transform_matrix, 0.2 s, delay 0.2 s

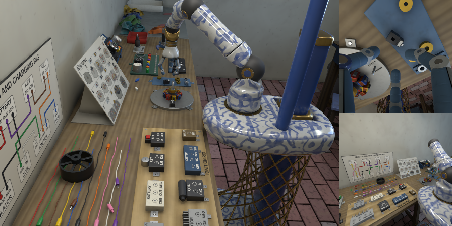R 368 -421 84, 0 0 -100, -92 -38 0, 44, tips 0 -38 146, 23 13 147, -23 14 146. Base. Camera 413 1113 743, -3 -86 -52, -100 0 5
matrix: 0.380 -0.925 0.001 0.368 -0.925 -0.380 0.001 -0.421 0.000 -0.002 -1.000 0.084; gripper: 0.044; thumb: 0.000 -0.038 0.146; index: 0.023 0.013 0.147; middle: -0.023 0.014 0.146
base: 0.000 0.000 0.000

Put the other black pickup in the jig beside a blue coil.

matrix: 0.353 -0.936 0.003 0.373 -0.936 -0.353 -0.001 -0.426 0.001 -0.002 -1.000 0.069; gripper: 0.045; thumb: 0.000 -0.038 0.147
